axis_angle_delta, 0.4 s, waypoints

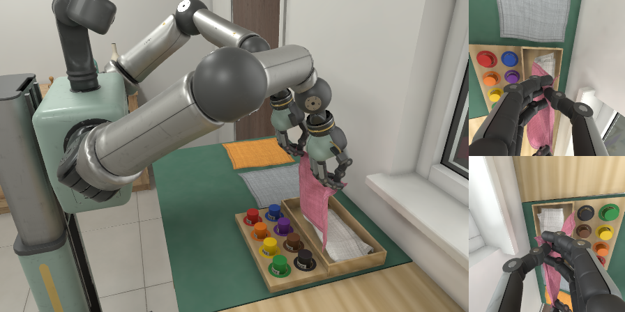R 602 -230 263, 34 0 -94, -94 0 -34, 0, tips 0 -2 143, 23 1 144, 0 14 149, -23 0 144. L 592 -39 259, 35 0 -94, 94 -1 35, 0, tips 0 4 142, 23 0 143, 0 -13 148, -23 -3 145. Base. Camera 175 -890 721, 23 86 -46, 96 -27 -2

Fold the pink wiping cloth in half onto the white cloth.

right position: 0.6 -0.1 -0.2; rotation: -0.72 0.19 -0.66 0.2; thumb: 0.0 1.0 -0.5; index: 0.0 0.0 0.0; middle: 0.0 -1.6 -0.6; ring: 0.0 -0.1 -0.1
left position: 0.0 0.1 0.2; rotation: 0.08 0.74 0.67 0.7; thumb: 0.0 -1.0 -0.5; index: 0.0 0.0 0.0; middle: 0.0 1.3 -0.5; ring: 0.0 0.3 -0.1
base: 0.0 0.0 0.0
